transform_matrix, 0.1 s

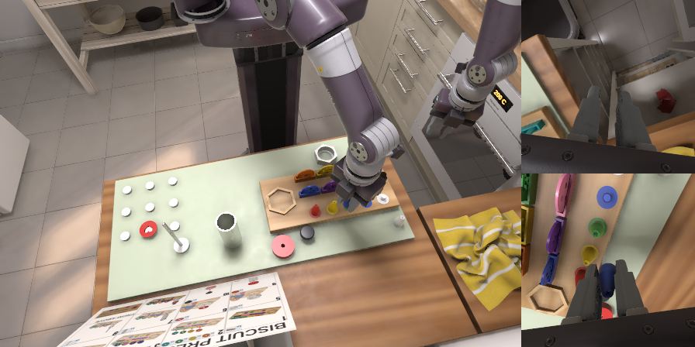R 538 51 124, 1 -1 -100, 87 50 0, 20. L 389 344 117, -12 0 -99, 57 82 -6, 22. Base. Camera 824 -169 776, -53 5 -85, 19 98 -6
right matrix: -0.497 0.868 0.006 0.538 0.868 0.497 -0.008 0.051 -0.010 0.001 -1.000 0.124; gripper: 0.020
left matrix: -0.815 0.568 -0.118 0.389 0.571 0.821 0.004 0.344 0.099 -0.064 -0.993 0.117; gripper: 0.022
base: 0.000 0.000 0.000

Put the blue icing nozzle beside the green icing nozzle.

right matrix: -0.498 0.867 0.007 0.518 0.867 0.498 0.000 0.105 -0.004 0.006 -1.000 0.102; gripper: 0.016
left matrix: -0.815 0.568 -0.119 0.389 0.571 0.821 0.004 0.344 0.099 -0.065 -0.993 0.117
